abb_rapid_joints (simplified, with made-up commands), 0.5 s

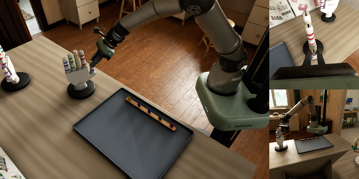R joints -21 38 -49 107 97 45 76, 665 -100 148, 68 18 -71, 26 -97 0, 18. Torso joints 528. Base. Camera 531 684 743, -6 -70 -71, -100 8 1
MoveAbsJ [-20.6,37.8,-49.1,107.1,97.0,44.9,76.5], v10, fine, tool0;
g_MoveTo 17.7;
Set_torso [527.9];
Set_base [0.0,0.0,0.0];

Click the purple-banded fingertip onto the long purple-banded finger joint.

MoveAbsJ [-19.4,40.1,-47.5,106.8,99.9,44.9,74.2], v30, fine, tool0;
g_MoveTo 0.0;
Set_base [-0.1,0.1,0.0];
